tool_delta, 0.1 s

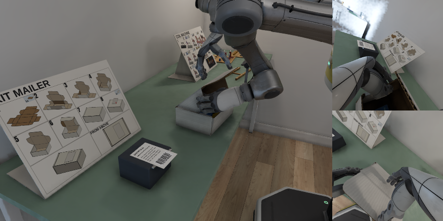R 193 289 920, 41 88 -21, -80 47 39, 93, tips 10 -4 134, 25 106 136, 6 106 136, -11 106 131. L 129 366 820, -59 40 70, 72 -14 68, 2, tips 17 -39 134, 25 -57 134, 6 -58 135, -12 -57 130. Base. Camera 1282, 0 45 89, 100 0 0

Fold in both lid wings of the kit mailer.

R500500500500500500501t500499500i500500500m500501500r500501500 L499500500500500500501t500500499i499499500m500499500r500499500 B500500500
